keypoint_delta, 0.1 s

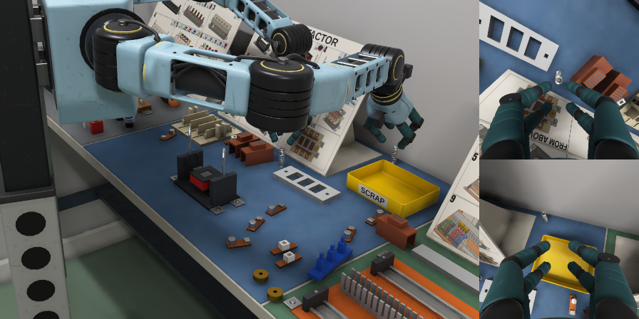R 336 543 1160, 34 83 45, 79 1 -61, 25, tips 19 -20 131, 19 21 131, -19 21 131, -19 -21 131. L 120 609 1281, 0 100 0, -92 0 39, 21, tips 19 18 131, 19 -19 131, -19 -19 131, -19 19 131. Base. Camera 681, 1 47 88, 100 -3 0

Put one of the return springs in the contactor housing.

R520529582511499495497499506t500503500i500496499m500496499r500504499 L500500500495500502504500498t500500500i500499500m500499500r500501500 B500500500
